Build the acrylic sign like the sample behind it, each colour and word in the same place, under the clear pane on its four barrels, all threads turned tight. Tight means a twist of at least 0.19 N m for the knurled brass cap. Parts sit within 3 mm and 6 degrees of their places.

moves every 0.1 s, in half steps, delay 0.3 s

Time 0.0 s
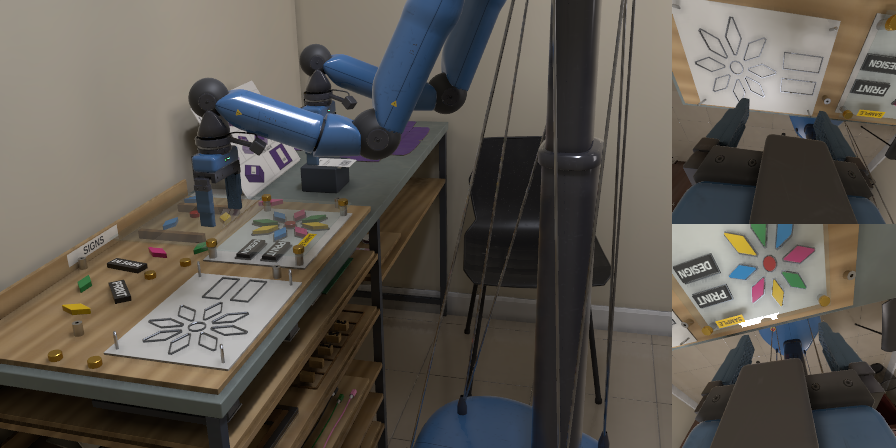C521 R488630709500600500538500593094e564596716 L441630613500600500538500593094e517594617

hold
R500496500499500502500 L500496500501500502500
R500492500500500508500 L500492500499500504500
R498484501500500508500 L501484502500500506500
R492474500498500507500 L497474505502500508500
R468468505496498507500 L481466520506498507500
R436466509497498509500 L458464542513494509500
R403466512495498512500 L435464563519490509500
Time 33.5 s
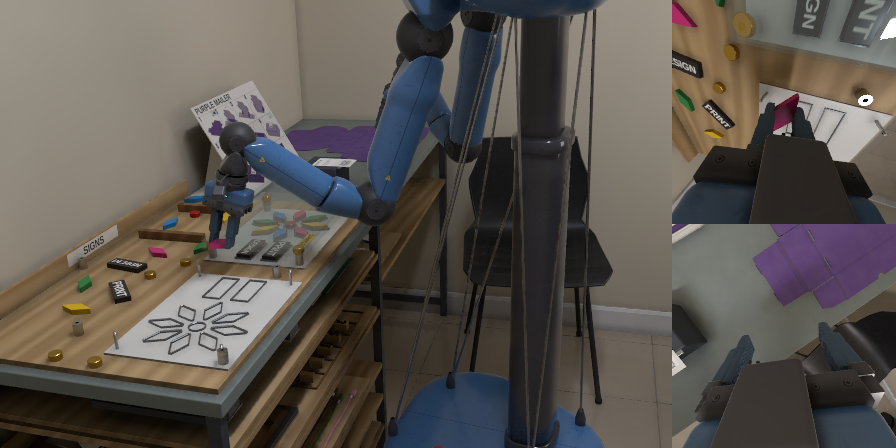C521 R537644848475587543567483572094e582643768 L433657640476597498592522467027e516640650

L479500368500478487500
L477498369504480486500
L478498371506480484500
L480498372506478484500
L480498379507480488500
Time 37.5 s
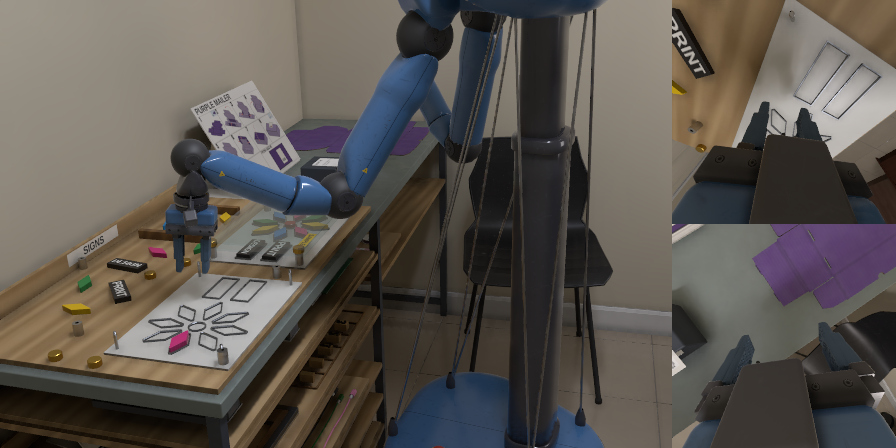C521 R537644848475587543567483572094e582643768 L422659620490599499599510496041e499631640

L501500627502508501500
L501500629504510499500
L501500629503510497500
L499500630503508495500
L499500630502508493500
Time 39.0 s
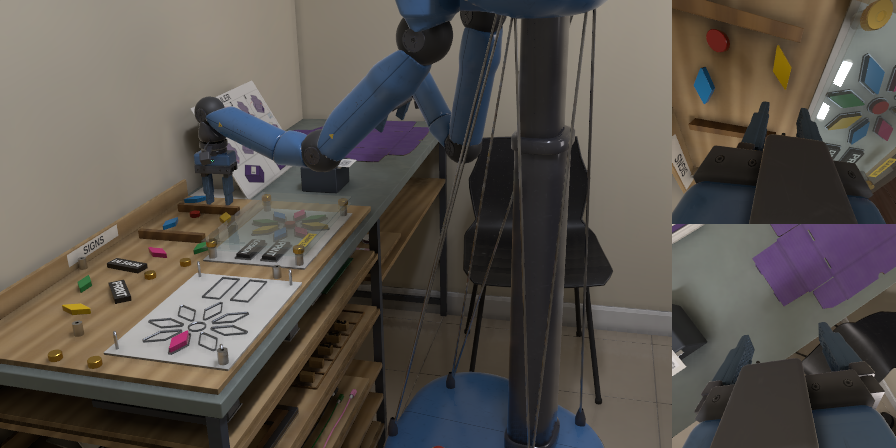C521 R537644848475587543567483572094e582643768 L421660726500600500596500471041e489617686

L498518501
L499508498
hold
hold
hold
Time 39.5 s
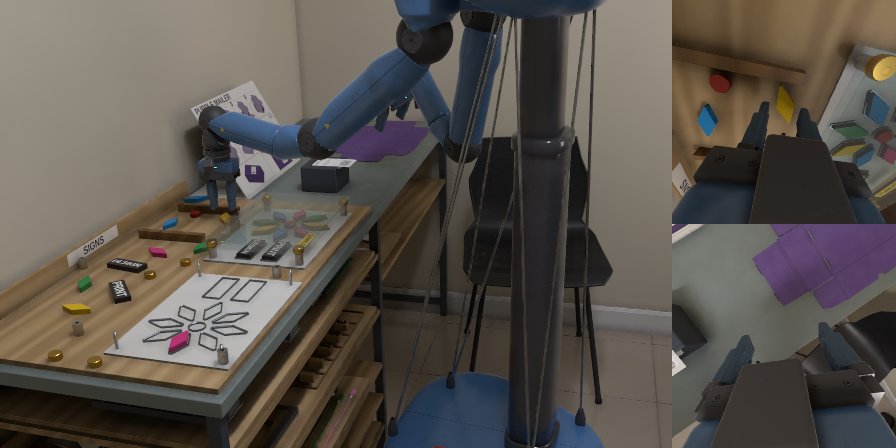C521 R537644848475587543567483572094e582643768 L421668736500600500595500470041e488613692

L502512499
L504526499
L504528499
L500522500
L500514500
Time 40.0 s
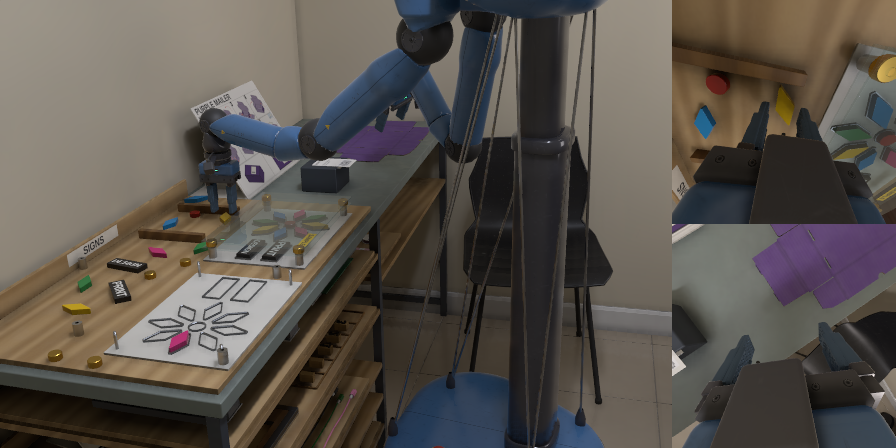C521 R537644848475587543567483572094e582643768 L422671735500600500595500470041e488614691

L500508500500500500480
L500504500
hold
hold
hold
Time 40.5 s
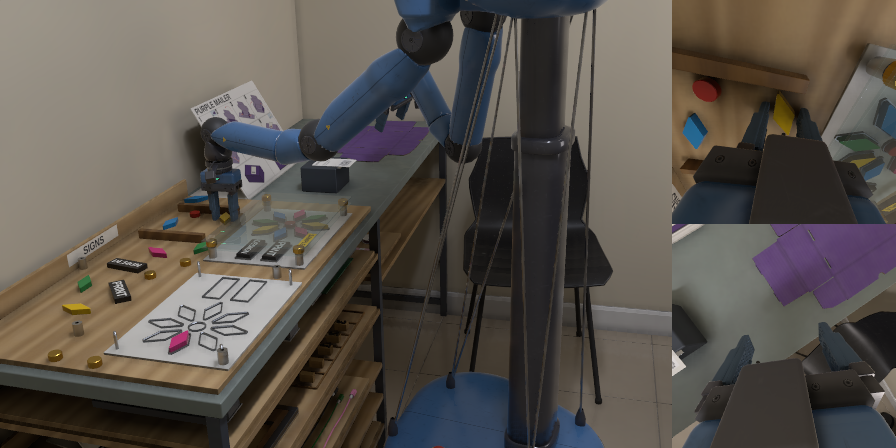C521 R537644848475587543567483572094e582643768 L422675735500600500595500470041e488614691

hold
L500498500
L500488500500500500493
L500472500500500500504
L500444500
L502422499
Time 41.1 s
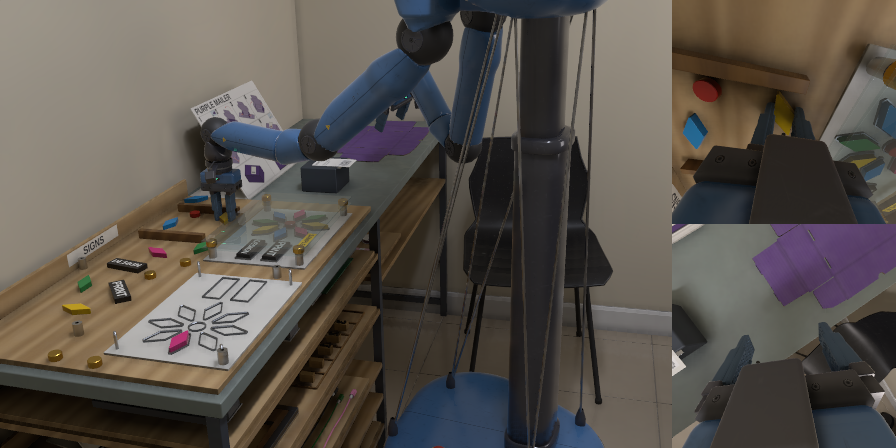C521 R537644848475587543567483572094e582643768 L422675735500600500595500470027e488614691

L502428499
L501448496
L503474476501492502500
L506492450503480503500
L510500416506468507500
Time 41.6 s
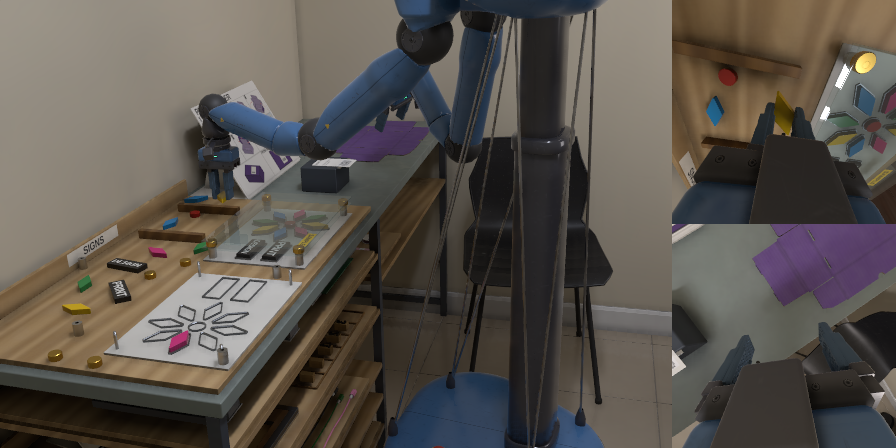C521 R537644848475587543567483572094e582643768 L422659735500600500595500470027e488613691

L514500387510456512500
L518502371510450514500
L521500366508450514500
L518500365508448512500
L518502365507448510500
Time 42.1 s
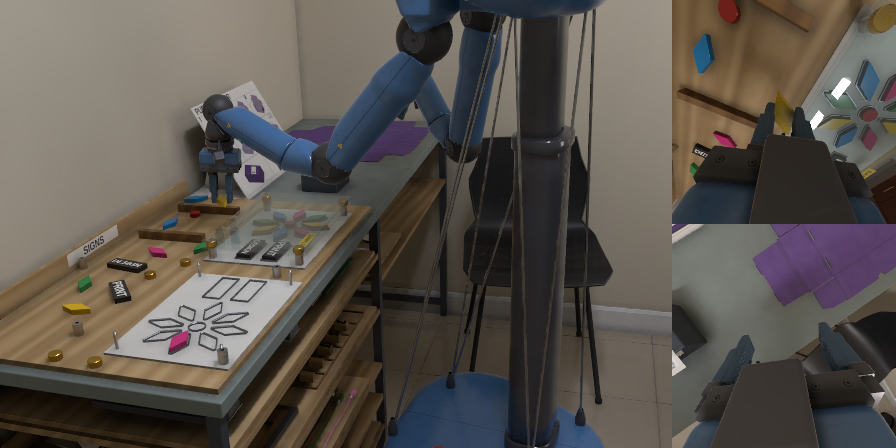C521 R537644848475587543567483572094e582643768 L425657714492600505600508498027e495625680

L516502366507448508500
L516500366506448507500
L518500365504448505500
L518502365503448503500
L517502368502448501500
